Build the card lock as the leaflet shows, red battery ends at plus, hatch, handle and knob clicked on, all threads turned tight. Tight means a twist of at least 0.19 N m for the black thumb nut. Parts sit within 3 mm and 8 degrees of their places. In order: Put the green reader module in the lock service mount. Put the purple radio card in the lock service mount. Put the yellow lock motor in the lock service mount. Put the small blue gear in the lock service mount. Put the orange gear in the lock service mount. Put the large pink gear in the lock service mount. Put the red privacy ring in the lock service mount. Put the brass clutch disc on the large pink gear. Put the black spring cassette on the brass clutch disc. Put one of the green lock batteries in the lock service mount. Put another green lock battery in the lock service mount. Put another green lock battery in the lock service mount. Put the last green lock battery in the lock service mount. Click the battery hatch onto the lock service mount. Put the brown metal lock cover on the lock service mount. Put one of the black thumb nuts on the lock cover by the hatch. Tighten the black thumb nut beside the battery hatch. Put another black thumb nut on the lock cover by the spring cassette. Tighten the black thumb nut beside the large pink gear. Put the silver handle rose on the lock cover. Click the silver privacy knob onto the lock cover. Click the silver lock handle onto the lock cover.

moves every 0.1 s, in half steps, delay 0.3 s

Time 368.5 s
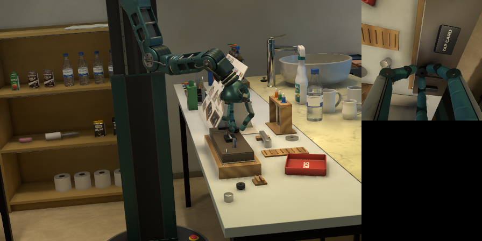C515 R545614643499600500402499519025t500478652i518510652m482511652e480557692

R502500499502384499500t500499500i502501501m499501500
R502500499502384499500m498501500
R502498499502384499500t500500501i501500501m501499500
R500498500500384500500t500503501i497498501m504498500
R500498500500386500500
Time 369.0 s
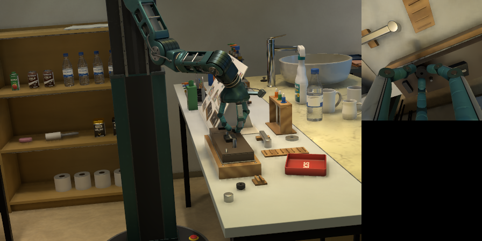C515 R545614643499600500432499427028t500477652i519511652m480511652e488550679

R501502502503408500500t500505500i496497500m504498500
R501504502503438500500t500505500i496497500m504498500
R500506500501480502500t500506497i493496496m507496496
R500504500498518501500t500511494i485491491m516491491
R499504498498560501500t500517490i478487485m523487484
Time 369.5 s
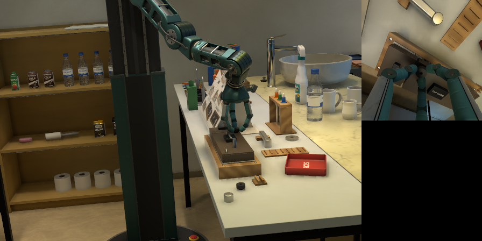C515 R545614643499600501517501401022t500480653i517510653m483510653e502536669

R499502498499594498500i479488487m523487486
R499500498499612498500t500516492
R497500500499616498500i480489488m522487487
R497500500500618500500
R498500501500618500500
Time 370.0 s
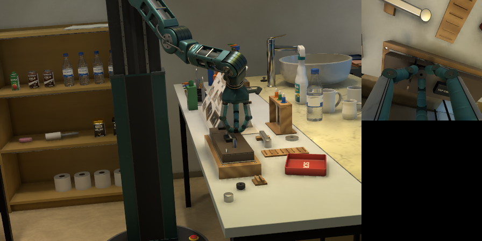C515 R545615643499600500477500403018t500482651i514508651m484509652e499539670

R498500501500618500500
R498500501497618500500i480489487m523487485
R500500503497618500500
R500500503497614500500t500513494i483491490m520489488
R500500503499592498500t500506498i492496497m509495496
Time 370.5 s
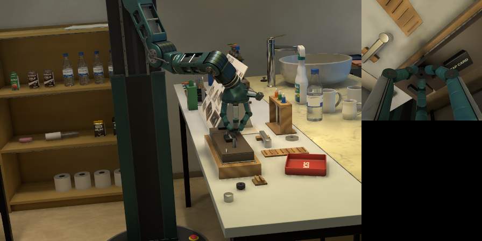C515 R545615642498600501405499469018t500482651i514508651m484509652e485553683

R501500502499564498500t500499500i500500501m500500501
R501498502497522500500t500499500i501500500m499501500
R501496502497484500500t500498499i501501499m499501499
R501496502500440500500t500498500i501501499m499501499
R500498500501406502500t500497500i502501499m497502500
